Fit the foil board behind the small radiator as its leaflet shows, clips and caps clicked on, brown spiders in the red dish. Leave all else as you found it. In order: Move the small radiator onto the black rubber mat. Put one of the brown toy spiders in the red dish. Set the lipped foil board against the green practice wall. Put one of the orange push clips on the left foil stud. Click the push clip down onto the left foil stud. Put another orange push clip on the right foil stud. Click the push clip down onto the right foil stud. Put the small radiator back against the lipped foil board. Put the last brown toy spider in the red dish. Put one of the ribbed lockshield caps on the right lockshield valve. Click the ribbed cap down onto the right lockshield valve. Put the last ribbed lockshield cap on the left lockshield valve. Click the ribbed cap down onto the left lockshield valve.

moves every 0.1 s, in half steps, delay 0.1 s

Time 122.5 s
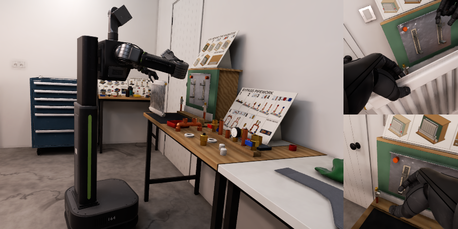C509 R507496689488583555592488538022t512515605i513563606m505537562r492534556l482533550e512488587 L466510724535589470409524466018t512476605i517445605m503446605r489448603l477447592e356485745

Ri500501500
Rt500497501i500504501m500500504
Rt500490501i501512501m499501516r499499511l501499505
Rt500481500i503517500m498519535r498510534l501501523
Rt500479498i504520498m498546537r497537544l498521539
Rt500484498m499545524r498551533l493546532
Ri502507498m500532507r500541512l494552511
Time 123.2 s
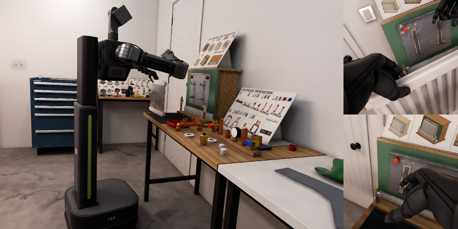C509 R507496689488583555592488538069t512495605i516585605m503567604r489555599l481542584e512488587 L466510725535589470409524466018t512476605i517445605m503446605r489448603l477447592e356485745

Rm500515499r501523500l497531498
Rm500507499r500511498l500512496
Rl500505497
R500500496
hold
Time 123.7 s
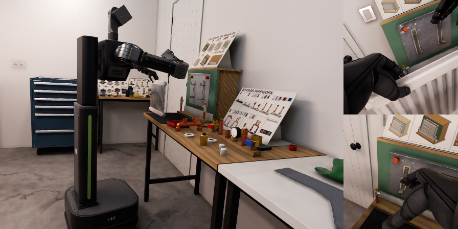C509 R507496689488583555592488538081t512489603i517586605m503589605r489590602l477585587e512488587 L466510725535589470409524466018t512476605i517445605m503446605r489448603l477447592e356485745

L498496495
Re499494497 Le502492501
Re497490497 Le501484498
Re496486494 Le501478498
R498500495e496484494 Le501476498
Re494482493 Le501474498
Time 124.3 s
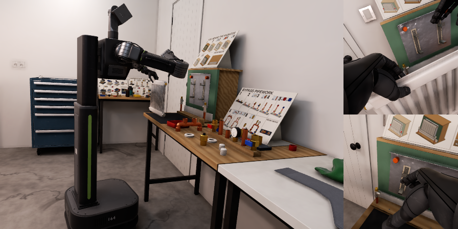C509 R507496689488583555592488538081t512489603i517586605m503590605r489590602l477585587e511486586 L466510724535589470409524466018t512476605i517445605m503446605r489448603l476447592e355482744

Re494480493 Le501472498
Re492478492 L500496496l500501500e502470496
R500500496e492476492 Le502466496
Re491474492 Le502466496
Re491474492 Le502466495
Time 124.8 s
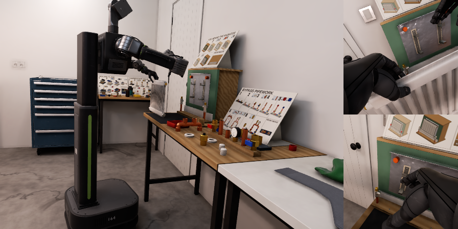C509 R507496689488583555592488538081t512489603i517586605m503590605r489590602l477586587e510482584 L466510725535589470409524466018t512476605i517445605m503446605r489448603l476447592e355475744

Re491472492 Le504466495
Re490472493 Le504468495
Re490472493 L498496495502498501500e504468495
Re489472495 Le505470493
Re489470495 Le505470493
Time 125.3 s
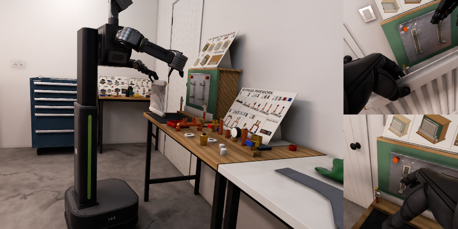C509 R507496689488583555592488538081t512489603i517586605m503590605r489590602l477586587e508476582 L466510725535589470409524465018t512476605i517445605m503446605r489448603l476447592e356468743

R498498495e489470495 Le505470493
Re489472495 Le505472493
Re490476498 Le505476493
Re492478499 L498494495e503480493
Re492482499 Le502484495
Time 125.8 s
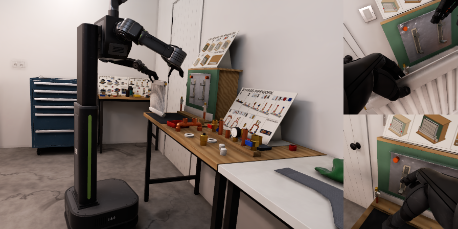C509 R507496689488583555592488538081t512489603i517586605m503590605r489590602l477587586e505470581 L466510725535589470409524465018t512476605i517445605m503446605r489448603l476447592e356462741

R500496496
Re496488500 Le503490497
hold
hold
hold
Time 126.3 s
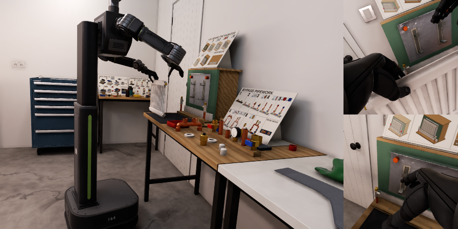C509 R507496689488583555592488538081t512489603i517587605m503590605r489590602l476587586e505468580 L466510725535589470409524465018t512476605i517445605m503446605r489448603l476447592e357461741

hold
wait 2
R463496490493500490500t500505502i500499501m500498500r500498500l500498501
R430494485486502481500t500513502i500493501m500493500r500493500l500494503
R420494483487504479500t500516501i500489500m500488500r500488500l500490504
R435494485489504484500i500489500m500488500r500489500l500489503e495506531
